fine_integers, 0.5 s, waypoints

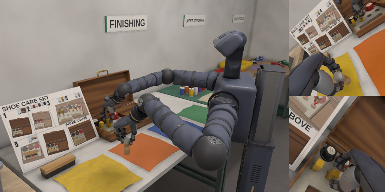R 670 -6 73, 0 0 -100, 93 -37 0, 33, tips 15 23 124, 24 71 126, 6 70 125, -10 40 65, -22 39 60. L 430 320 155, 0 -1 -100, -97 26 0, 20, tips 15 -27 124, 24 -63 126, 6 -63 125, -10 -43 56, -22 -42 51. Base. Camera 85 1201 680, 28 -90 -33, -95 -31 3
67017,-637,7284,-25937,-17634,-2,3260,1491,2291,12437,2371,7073,12566,622,7029,12519,-985,4032,6468,-2157,3922,5962,43019,31996,15504,19079,-24865,70,2045,1508,-2735,12435,2382,-6268,12556,620,-6292,12516,-996,-4318,5613,-2181,-4173,5106,0,0,0

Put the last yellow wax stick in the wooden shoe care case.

65936,-3164,13375,-26080,-17565,60,4631,1491,1591,12437,2371,7773,12566,622,7729,12519,-987,4034,6605,-2136,3897,5928,47652,27102,15672,18410,-25398,-35,521,1654,-3941,12131,2231,-5495,12342,662,-5846,12312,-1007,-4343,5600,-2143,-4172,5107,-17,0,-3
